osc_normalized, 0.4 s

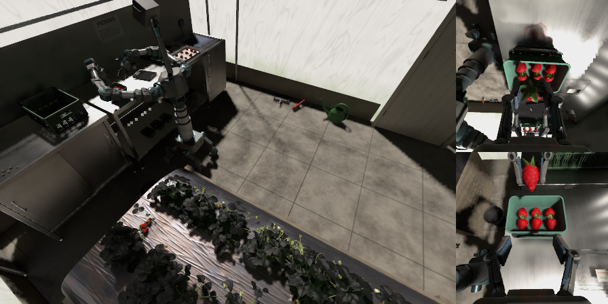R 503 155 355, 0 70 -71, 100 0 0, 76. L 504 302 370, 0 -30 -95, 100 -2 0, 38. Base. Camera -1244 1250 1360, 32 -57 -76, -88 -48 -1

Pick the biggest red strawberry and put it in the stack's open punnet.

[-0.002, 0.001, 0.001, 0.000, 0.000, 0.000, -0.58, -0.002, 0.001, 0.001, 0.000, 0.000, 0.000, 0.23, 0.062, -0.008, -0.013]
